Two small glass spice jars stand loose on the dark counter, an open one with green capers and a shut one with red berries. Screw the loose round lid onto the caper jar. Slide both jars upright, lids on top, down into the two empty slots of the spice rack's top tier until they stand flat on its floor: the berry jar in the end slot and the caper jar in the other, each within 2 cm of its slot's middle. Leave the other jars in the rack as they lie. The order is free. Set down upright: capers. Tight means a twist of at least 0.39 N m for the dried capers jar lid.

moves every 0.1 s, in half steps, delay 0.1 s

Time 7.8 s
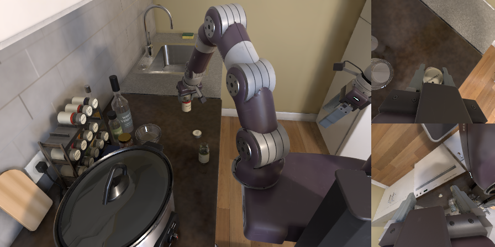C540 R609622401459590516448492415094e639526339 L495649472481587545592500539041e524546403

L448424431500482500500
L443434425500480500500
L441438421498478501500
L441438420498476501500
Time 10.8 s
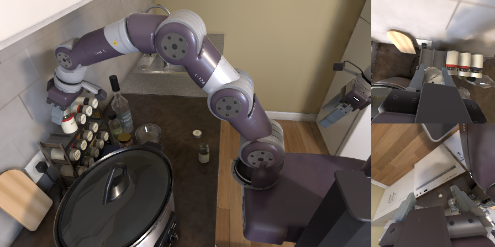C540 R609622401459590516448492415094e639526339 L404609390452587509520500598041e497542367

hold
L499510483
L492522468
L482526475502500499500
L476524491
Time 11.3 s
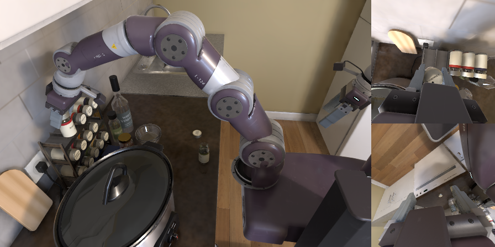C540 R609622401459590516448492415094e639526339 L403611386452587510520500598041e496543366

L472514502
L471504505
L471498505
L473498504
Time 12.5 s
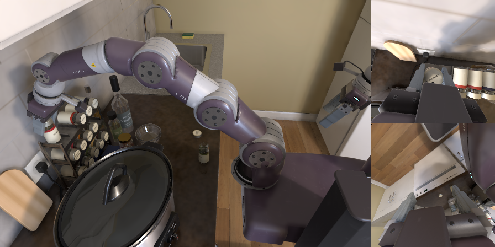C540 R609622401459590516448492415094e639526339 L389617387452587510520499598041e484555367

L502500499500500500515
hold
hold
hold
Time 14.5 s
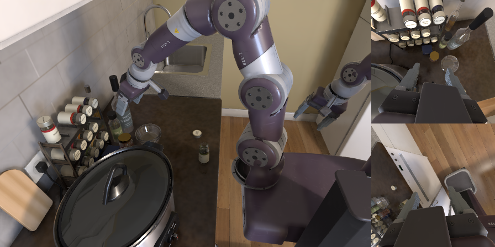C540 R600633409481593531587530461075e635528349 L451617411458588524551501586067e525530367

R480516514520478500500 L549522510501510497500
R479514512518486505500e494516507 L538518506500508496500e504498498
R479514512516486506500e505532491 L536516506501508497500e503496501
R481516511516486506500e504536489 L536516506499508498500e506496499
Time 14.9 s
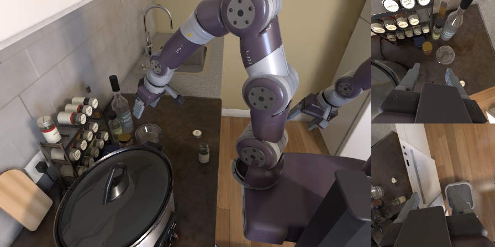C540 R595637413475588540593533484075e632530353 L462622414462588527558500581067e530529366

R483514510516488506500e497524503 L536514506499506498500e506500499
R472520520525482506500e477516531 L548522509499510498500e511500499
R450536534543470507500e443528573 L577540515499518498500e515500500
R435548546559464508500 L600552520499524498500
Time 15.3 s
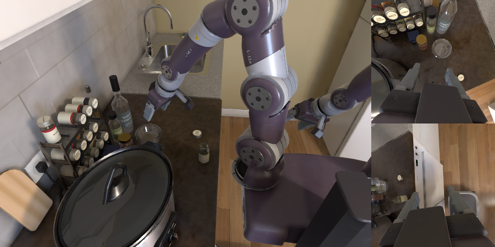C540 R588641417466579551593538504075e630536355 L472627415464589530564500577067e532528366

R431550545563464508500e416590599 L607556521499528498500e506502504
R433548542565466507500 L609556520499530498500
R436546538565470507500 L609552520498532496500
R438544538565476507500 L604554516498530496500
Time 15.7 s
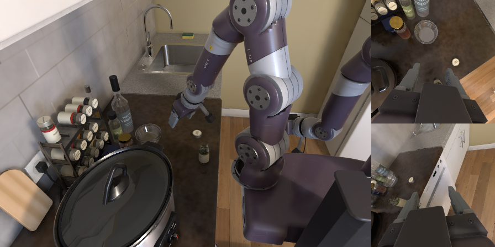C540 R572653427446548569584529545075e612554376 L494640419471589535579501562067e534529368

R442544536565482507500 L589564501499524498500
R448540531560486505500 L568570486501516497500
R460532523548490504500 L542560481501510497500
R476520515532496503500 L522540481
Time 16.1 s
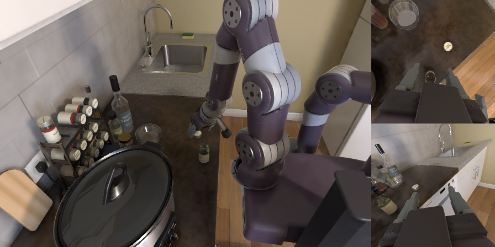C540 R558662434435512575576506565075e600584387 L510654418478590538587501549067e532533378

R494508505514500502500 L511518486
hold
L503498497
hold
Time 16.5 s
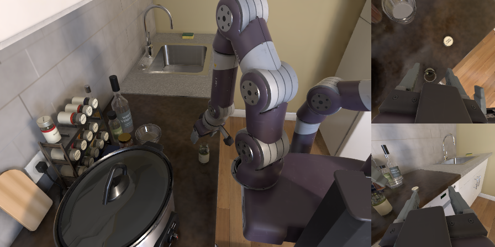C540 R556664436434504575575500566075e598594388 L511658415479590539588500548067e529537383

hold
hold
L501500497
R504498498 L501500497
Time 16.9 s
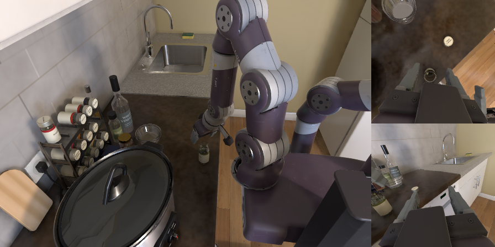C540 R556664436434504575575500566075e598594388 L511658416479590538588500548067e529537383

hold
L502498499
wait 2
L503512497e495512509
L505532491500498500500
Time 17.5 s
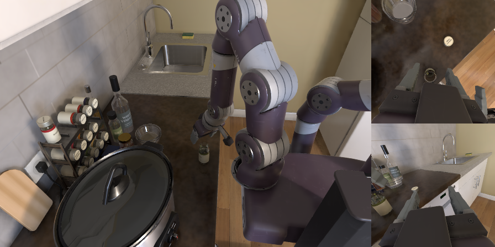C540 R556664436434504575575500566075e598594389 L511658416479590538588500548067e529537384

L504544489
L504548489
L506544489500498500500
L504534489
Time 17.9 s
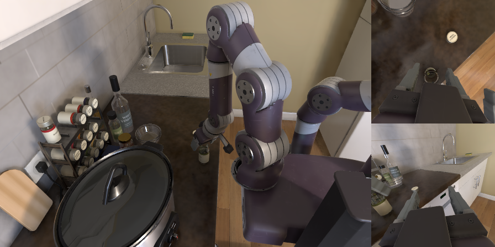C540 R556664436434504575576500566075e598594388 L512667414479590538587500549067e524546392

L503520492
hold
hold
L504498498500500500460
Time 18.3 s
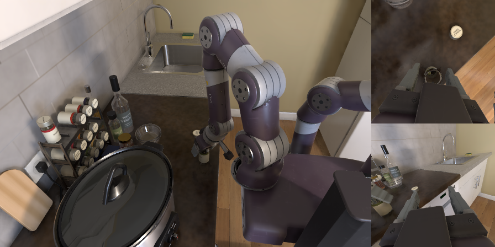C540 R557664436434504575575500566075e598594388 L512672413478590538587500550067e521551397

L502498499500500500460
L501498497500500500460
L501498497500500500490
L502498499500500500490
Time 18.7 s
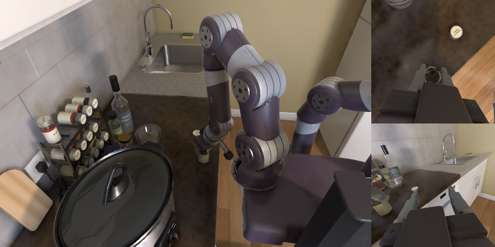C540 R557664436434504575576500566075e598594388 L512672413478590538587500550037e521551397

L502498499500500500490
hold
hold
hold
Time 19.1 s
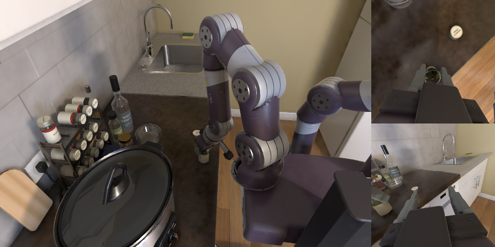C540 R557664436434504575576500566075e598594388 L512672413478590538587500550037e521551397

hold
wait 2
L503496497
hold
L503498497
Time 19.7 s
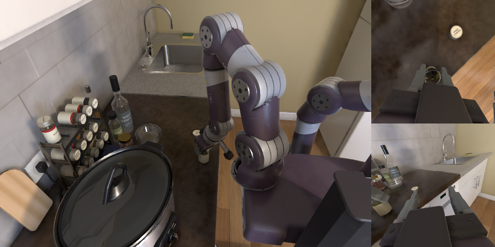C540 R556664436434504575576500566075e598594388 L512672413478590538587500550037e521551397

hold
hold
L495470509e518470467
L490444522501502502500e538444438
L499436540501508502500
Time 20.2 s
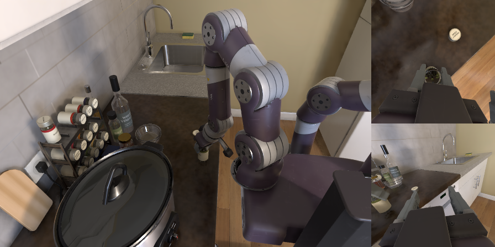C540 R556664436434504575575500566075e598594388 L511668414478590538587500550037e523548394

L510442559500514500500
L525464577500520500500
R499500503 L537488589502524499500
R486502517 L543498593502524499500
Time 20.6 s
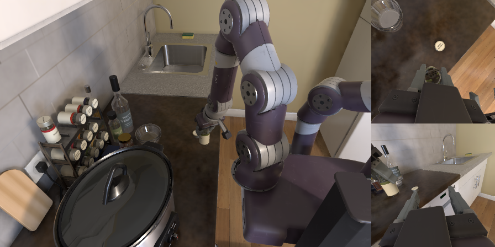C540 R557664436435504575576500566075e598594388 L514659428482590540592501539037e531540387

R473504532 L546498589502524499500
R460506547 L545498587502522499500
R453508555 L545500587502520499500
R451508556 L545500587502518499500
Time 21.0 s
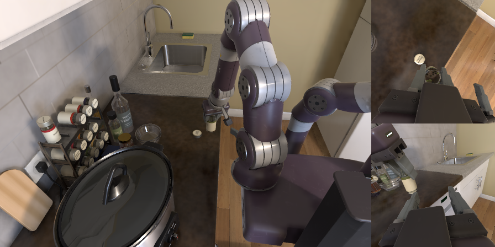C540 R549665445435503576576500566075e596596390 L523660448490590542597500523037e535543395

R455508550 L544498581502516499500
R465506538 L537498565502512499500
R477502526 L527498545503508501500
R490498511 L517496523
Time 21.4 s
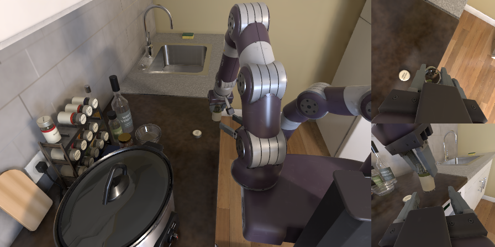C540 R540667455435503576576500566075e594601393 L531660464495590543599500513037e538547403

hold
hold
L504498498500500500500
hold
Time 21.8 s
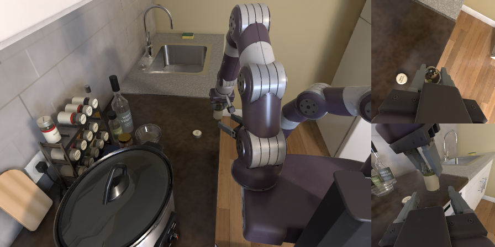C540 R539667456434504575576500566075e594601393 L532660466495590544599500512037e539548405

R498498501
R485496516
R470494531
R465492538
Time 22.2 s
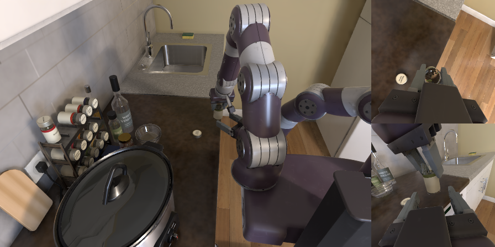C540 R536667459434503575576500566075e593602394 L532660467495590544599500512037e539548405

R463490539
R467492533
R472492526
R486494513
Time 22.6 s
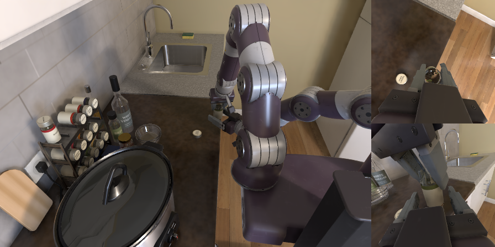C540 R528666468435503576576500566075e591605396 L532660467495590544599500512037e539548405

hold
hold
R501498497500500500460
R501498497500500500460
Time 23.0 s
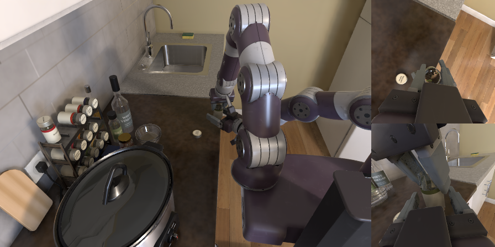C540 R527665469435504575576500566075e591606396 L532660467495590544599500512037e539548405

R502498499500498500460
R499496498502498499460
R501496497502500499490
R500496496500500500490
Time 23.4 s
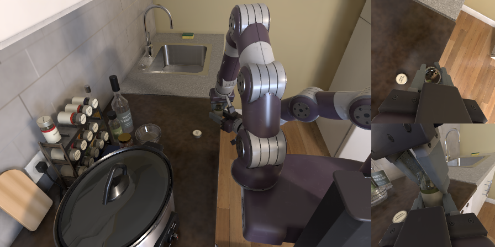C540 R527666469434504575575500566041e591606396 L532660467495590544599500512037e539548405

R498496496500500500490
hold
hold
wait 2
R501496497 L504498498500500500531
